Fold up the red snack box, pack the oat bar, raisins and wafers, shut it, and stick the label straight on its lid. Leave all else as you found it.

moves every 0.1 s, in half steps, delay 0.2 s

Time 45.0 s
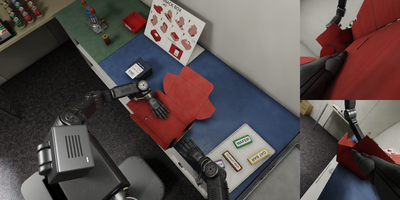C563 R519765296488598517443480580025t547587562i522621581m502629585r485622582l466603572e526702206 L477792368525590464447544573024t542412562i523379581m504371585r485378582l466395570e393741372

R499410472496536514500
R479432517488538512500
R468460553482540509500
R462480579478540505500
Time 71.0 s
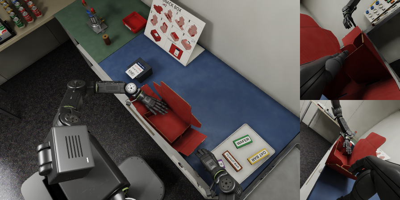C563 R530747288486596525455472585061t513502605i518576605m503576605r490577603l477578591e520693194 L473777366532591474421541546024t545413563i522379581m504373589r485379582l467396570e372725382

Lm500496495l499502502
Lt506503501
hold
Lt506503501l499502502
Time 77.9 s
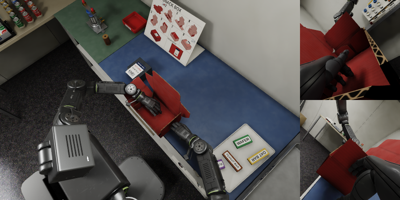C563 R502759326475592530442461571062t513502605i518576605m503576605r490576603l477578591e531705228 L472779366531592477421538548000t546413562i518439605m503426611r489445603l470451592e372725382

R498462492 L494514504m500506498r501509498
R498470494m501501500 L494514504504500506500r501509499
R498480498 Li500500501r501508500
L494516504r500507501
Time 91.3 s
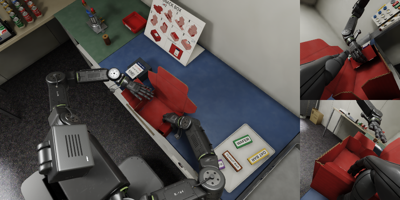C563 R492769342482598498431489572052t512507605i517570606m504573605r490571602l477567591e529700261 L455756380536590473419544539023t546413563i522383585m504372586r486381586l466398572e354707383

Rt500505500i500497500 L502502498
Rt500502500i500499500m500499500r500499500 L504510496
R502506494t500499500i500501500m500501500r500501500 L506522494
R504504492500500500500t500499500i500502500m500502500r500502500l500502500 L510546488500498502500e514520500
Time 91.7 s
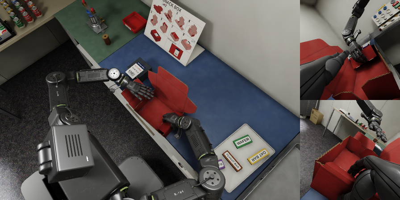C563 R492769342482598498431489572052t512507605i518570606m504573605r490571602l477567591e529700261 L455756380536589473419544539025t546413563i522380581m504371586r485379582l466397571e354707383

R508502492502498502500t500498500i500502500m500502500r500502500l500503500 L514566484502496504500e522530501
R508496490508498502500t500497500i500502500m500502500r500502500l500503500 L514574484e524536499
R510490490514500504500i500502500m500502500r500502500l500503500 L512572486e524538497
R506480492522502507500m500502500r500502500 L510562488
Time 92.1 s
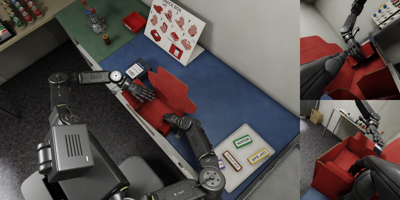C563 R493770342482598498431488571056t512506605i518573605m504575605r490573602l477569591e529701260 L456763379535590474418543538025t547413562i522380581m504371586r485378582l466397571e356710383

R502474494528504509500 L508550486
R498478496526504507500 L513534482
R498484496522504505500m500499500 L517522480
R498488496516504504500r500499500 L521516475t502501500
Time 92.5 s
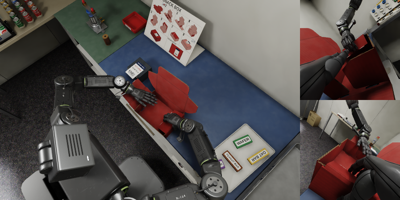C563 R494767341478597509432479570061t512503605i518575605m504578605r490576602l477572591e530703254 L459774377535590474418542538025t547413562i522380581m504371586r485378582l466397571e359716383

R498490498514504504500 L521518475t503501501
R498492498512504506500i500498500 L521520475t503501501l500501501
R498494500510504504500t500503500 L519520477t501501501
R498494500508502504500 L511520482t501501501
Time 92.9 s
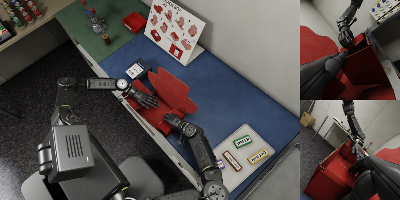C563 R494765341476595520434469569063t512501605i518575605m504577605r490575602l477572591e530706249 L462776374535590475418542538024t545412562i522380581m504371586r485378582l466396570e362719382

R498496500506502502500t501504501i499498501 L504518490
Rt501504501 Lt504502501l499500501
Rt501505500 L496514498
Rt501502500i500502500r500501501l500503500 Lt505503502l499502503
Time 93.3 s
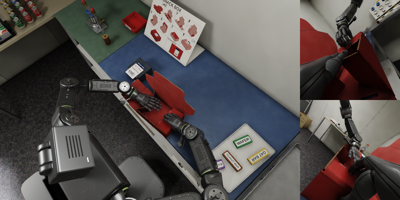C563 R494764341474593525436464568062t512501604i517574606m504577605r490575602l477572591e530708247 L465778371535591475418542538023t544411562i522380581m504371586r485378582l467396570e364720382

Rt500507501i501499500m499498500r500497501l500501500
Rt500507501
Rt500507500m500498500 Lt504503501l498503503
Rr500498500 Ll498503503
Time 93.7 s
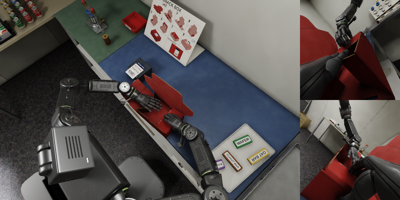C563 R494764341474593526436463568061t513502605i517575606m504576605r490575602l477574591e530709246 L465778371535591476418542539024t546412562i522380581m504371586r485378582l467395569e364720382

Rt500504500i500498500m500499500 Ll498502502
R496498504t500504500i499497500m500498500r500498500l500498500 Lt503502502l499503503
Rm500497500 Lt505502502
Rr500498500
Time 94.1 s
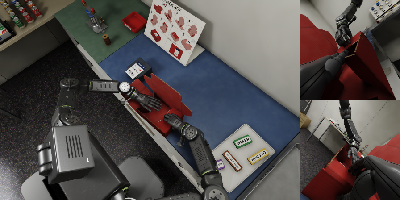C563 R494764341474593526436463568056t513506605i518574606m503575605r490571603l477573591e530709246 L465778371534591475418542538024t546413562i522380581m504371586r485378582l467396571e364720382

Rt500504500m500499500
R498500502t500503500i500500499 Lt503502502
Rt500502500 Lt503502502
Rt500501500i500501500m500501500
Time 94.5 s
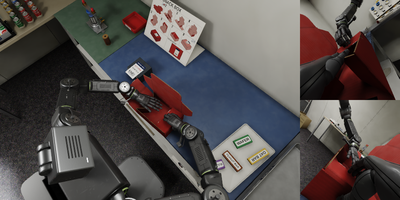C563 R493764341474593526436463568056t513504605i517572606m503573605r490569603l477571591e530709247 L465778371535591475418542538025t548413562i522380581m504371586r485378582l467398572e364721382

R498506500498498500500t500507500i500498500m500499500e500496506 Lt501502502
R500516500494498498500 Lt502502502
R504526498490496494500t500508500i500497500m500497500r500499500l500498500
R506536498484494492500t500507500i500496500m500496500r500497500l500497500 Ll498501501
R506538498480494491500i500495500m500495500r500498499l499497500
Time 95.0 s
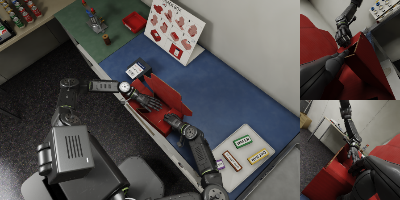C563 R493765341474593525436464568054t513506605i517572605m503573605r490569603l477571591e530708247 L465778371535591475418542538025t547413563i522380581m504371586r485378582l467398573e364720382

R506534498478494491500t500505500i500495500m500495500r500498499l499496500
R506530498476494491500t500506500i500496500m500496500r500499500l500496500 Ll499500501
R506524498476494491500t500506499i500495500m500496500l500495500
R506520496474494491500t500506499i500495500m500495500l500495500
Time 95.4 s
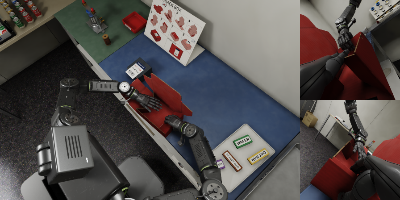C563 R495770340478596515432474569043t513512605i517567605m503568605r490567602l477567591e529707252 L465778371535590475418542538025t547413563i522380581m504371586r485378582l466397572e364720382

R506518494474496493500t500506498i500494499m500495499r500499500l500496500 Ll499501500
R504514494480498495500t500507499i500494499m500495499l500496500 Ll499501501
Rt500507499i500494499m500495499r500499500 Ll499501501
Rt500507499i500494499m500496500r500498500l500497500 Lt501501501l500502502
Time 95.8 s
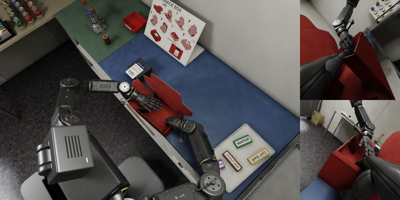C563 R496774339481598500429486569031t513520604i517563605m503563605r490566602l477561591e528705258 L465778371535590476418542538025t547413563i522380581m504371586r485378582l466396571e364720382

Rt501507499i500494500m500495500l500497500 Ll500503503
Rt501507498i500494499m500496500r500498500l500497500 L500500500500500500500l500503503
Rt501509498i500493499m500495500r500498500l500497500 Ll499502503
Rt501511497i500493499r500498500l500497500 Ll499502503
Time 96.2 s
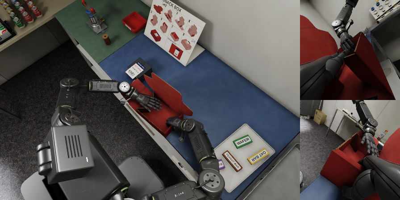C563 R496775338482598496429490570019t513526603i517557605m503558605r490565602l477558591e528704259 L465778371535590475418542538024t547413562i522380581m504371586r485378582l467397571e364720382

Rt501513496i500494499m500496499r500498500l500497500 Lt501501501l499501502
Rt501514495i500493498m500495498r500498500l500497500 Ll500502502
Rt501515495i500493498r500497500l500497500 Ll500501501
R498500498496500500500t501516494i500493498m500496499 L496508498
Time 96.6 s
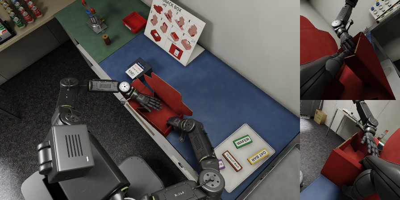C563 R496775339483598495429491570012t513528603i517552604m503553604r490562602l477554591e528704259 L465777372535590476418542539026t548414563i522380581m504371586r485378582l466398573e364720382

R496502496488500500500t501517494i500493498r500497499 L494514498496498502500t500500499
R496502494486500498500t501518492i500492497m500496499r500497499l500498500 L494516498
Rt502519492i500490497m500495499 L494516498t500500499l500501500
R498500496t502519492m500494499 Ll499500500
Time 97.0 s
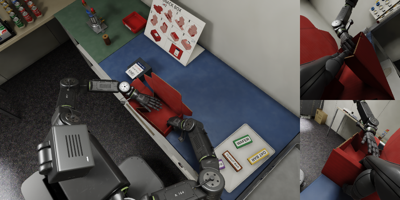C563 R496775338483598493428493569008t513531603i517551604m503551604r490559602l477551591e528703260 L465778372535590476418542538025t547413563i522380581m504371586r485378582l466398573e364720382

R500498496498500502500t502519491i499489496m501494498r500499500l500498500 L496512500496500502500t503501501l499501501
R502496496t503521490i499487495m501493497r500498500l500497500 Lt504502501
R502494498t503522490i500486495l501499500 Lt502501501
R502492498t503523489m500492497r500498500l501498500 Lt500500501
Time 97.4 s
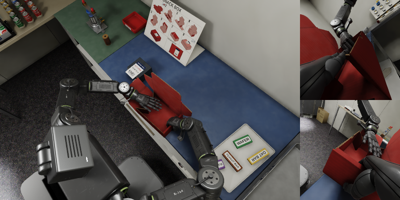C563 R496775337485598489428497569004t513533602i517550604m503550605r490557601l476549591e528702261 L464778371536590476418542538024t546413562i522380581m504371586r485378582l467395569e364721382

R502490498t503524488i499484494m500491497r500498500 L498510498l499503503
R502490498t503525486i498482492m500490496r500498500
hold
R502492498t504526486m501489495r500498500l501497499 Ll499503503
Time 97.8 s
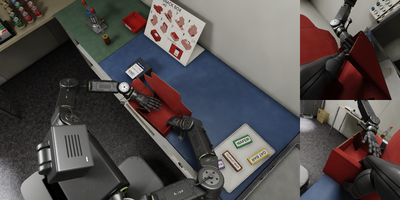C563 R496775337485598489428497569004t513534603i518550605m503550605r490554601l477549592e528702261 L464778371536590476418543538025t548413562i522380581m504371586r485378582l467396570e363721382

hold
Ll499503504
Rr500498500 Ll499503504
Ll499504505
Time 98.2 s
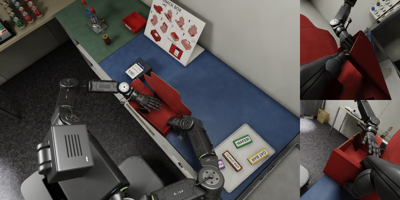C563 R496774337485598489428497569003t512533603i514549605m503549605r490552601l476549592e528702261 L464778371536590476418543538024t547413562i522380581m504371586r485378582l467397571e363721382

Ll499503504
R504498498t504523488i503484493m501491496r500498500 L498510498l498503504
R504502498t503518492i503487495m501492497r500499500 L496506500
R502508498t502514494i502489496m500493497 L492500504
R502516496t501511496i501491497m500494498l501498500 L488492508494500506500l499505506
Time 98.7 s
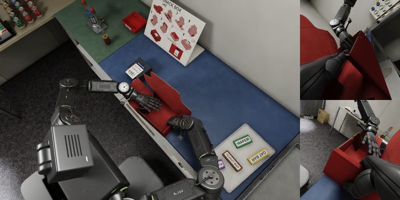C563 R496774337485598489428497569004t512533603i516550605m503549605r490550601l476549592e528702261 L464778371536590476418543538025t547413563i522380581m504371586r485378582l466395570e363721382

R502524496t501510497i500492498 L484482512494500508500l499506506
R502530498t501508497i500493498m501495498r500501500 L482474513l499506506
R500536496t500508497i500494498m500496498 L482468513494500506500l499500500
R502540496t500508497m500497499 L486472510l500496496
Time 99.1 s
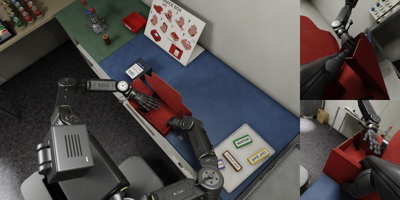C563 R496775338484598489428496569004t513532604i517549605m503549605r490550601l477548592e528703261 L462776373534591475417542538025t547413563i522380581m504371586r485378582l466401576e362719382

R502540494 L490480508l501496495
Rt500508498 L496488506t499500500l501496495
Ri499496499l501499500
Ll500498498
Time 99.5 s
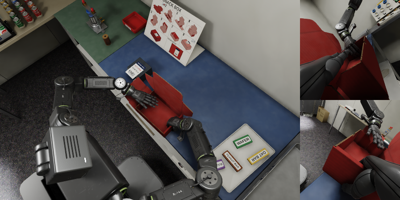C563 R496777338486599491428496569005t514530604i518548605m503548605r490551601l476547592e527704262 L459772374533591473416541537025t547413563i522380581m504371586r485378582l466399574e360716383

hold
R502530492 Ll499498498
Ri500497499l501499500
Ll500499498
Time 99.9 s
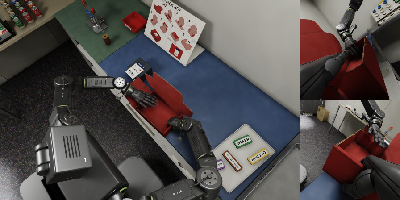C563 R496777338487599492428496569005t514530604i517548605m503547604r490551601l476546592e527704262 L459771375533591473416541537025t546413563i522380581m504371586r485378582l467397572e360715383

Rt499508498
L508502502
Ll500499499
hold
hold
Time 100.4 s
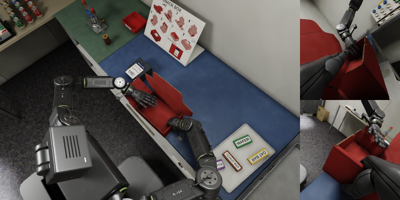C563 R496777338487599492428496569005t514529604i517547605m503547604r490551601l475545592e527704262 L459771375533591473416541537025t546413563i522380581m504371586r485378582l467397572e360715383

Ll499499498
hold
hold
R502526492t500510497i500496499 L500488504500502502500l500499499
R502524492t500514495i500494498m500498499 L494474510502502502500l500499499
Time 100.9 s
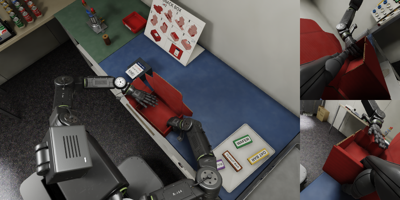C563 R496777338487599492428496569005t514529604i517547605m503547604r490551601l475545592e527704262 L459772375533591473416541537025t546413563i522380581m504371586r485378582l466397572e360716383

R502516492 L481448519506504504500
R504508488e500500500 L467430529508506506500l500499498
R513506474m500497499 L449426537512506506500
R525506461496504506500 L433434542512506508500
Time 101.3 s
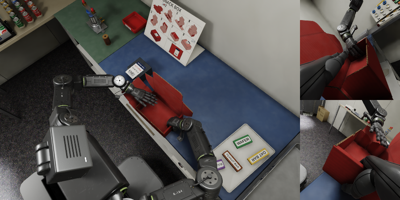C563 R496777338487599491428496569005t514530604i518547605m503547604r490551601l476546592e528704261 L458768377531591474416540538025t546413563i522380581m504371586r485378582l466396571e359713383

R534506447496506506500l502498499 L421446546514504508500l500499499
R538508441496506506500 L417456550512502508500l500499499
R538508439496506504500 L418466554512498506500
R536508443496506504500 L426474556512494504500l500499498
